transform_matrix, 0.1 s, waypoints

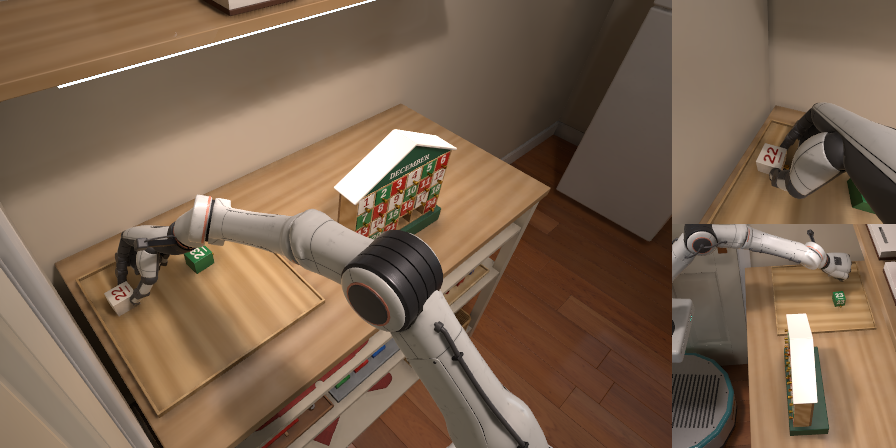R 800 328 46, -7 50 -86, 99 13 0, 20, tips 22 38 176, 22 97 178, 9 61 99, -14 57 89, -30 57 80. Base. Camera 89 345 852, 55 -44 -71, -58 -81 6
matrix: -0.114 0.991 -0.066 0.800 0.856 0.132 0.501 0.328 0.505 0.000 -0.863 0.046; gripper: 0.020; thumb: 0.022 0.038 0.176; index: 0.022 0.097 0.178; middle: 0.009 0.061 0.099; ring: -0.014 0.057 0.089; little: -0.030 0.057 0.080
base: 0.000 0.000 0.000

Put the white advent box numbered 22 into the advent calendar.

matrix: -0.115 0.991 -0.069 0.799 0.853 0.134 0.504 0.326 0.508 -0.001 -0.861 0.063; gripper: 0.005; thumb: 0.024 0.062 0.169; index: 0.025 0.072 0.171; middle: 0.009 0.061 0.096; ring: -0.014 0.058 0.085; little: -0.029 0.058 0.077
